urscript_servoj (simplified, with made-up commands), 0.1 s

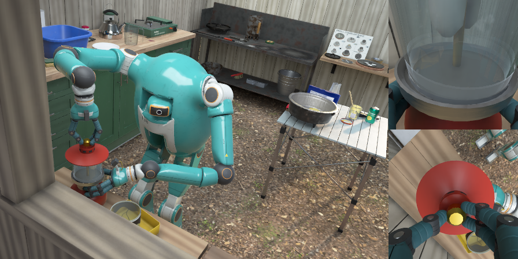R joints 115 38 -74 76 102 -96 -81, 526 -26 272, -1 0 -100, -82 58 1, 17, tips 0 -15 145, 12 18 147, -12 19 147. L joints 36 33 -39 107 -149 24 -84, 522 -19 83, 62 -74 -26, -77 -64 -1, 76, tips 0 47 146, 12 -42 147, -12 -51 147. Torso joints 447. Base. Camera 1249 728 912, -79 -38 -48, -49 86 13
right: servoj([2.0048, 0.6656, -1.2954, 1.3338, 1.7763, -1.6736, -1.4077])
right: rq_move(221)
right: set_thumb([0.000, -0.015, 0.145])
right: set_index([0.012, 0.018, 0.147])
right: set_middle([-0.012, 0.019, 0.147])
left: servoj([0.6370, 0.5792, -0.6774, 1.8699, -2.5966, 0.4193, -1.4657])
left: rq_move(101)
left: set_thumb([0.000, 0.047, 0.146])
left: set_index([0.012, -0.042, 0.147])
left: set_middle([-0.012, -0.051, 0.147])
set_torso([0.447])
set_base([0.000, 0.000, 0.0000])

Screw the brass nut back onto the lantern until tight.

right: servoj([2.0295, 0.6779, -1.3336, 1.3479, 1.8013, -1.6495, -0.9342])
right: rq_move(251)
right: set_thumb([0.000, 0.008, 0.133])
right: set_index([0.012, -0.001, 0.139])
right: set_middle([-0.012, -0.002, 0.139])
left: servoj([0.6385, 0.5809, -0.6762, 1.8694, -2.5927, 0.4180, -1.4641])
left: rq_move(131)
left: set_thumb([0.000, 0.021, 0.142])
left: set_index([0.012, -0.021, 0.144])
left: set_middle([-0.012, -0.033, 0.147])
